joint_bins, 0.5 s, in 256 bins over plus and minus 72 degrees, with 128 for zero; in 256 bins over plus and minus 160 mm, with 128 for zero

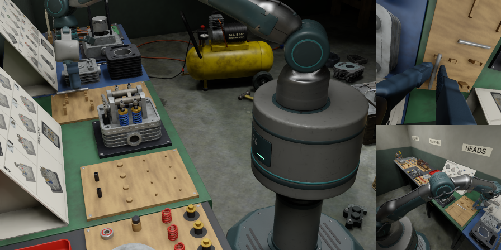R joints 26 55 54 12 76 -30, 682 -264 39, 0 22 -97, 0 97 22, 15. Torso joints 53. Base. Camera 668 1071 635, -22 -83 -51, -96 27 -4

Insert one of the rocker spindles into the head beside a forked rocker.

128 129 129 128 125 128 42 128 128 128 128
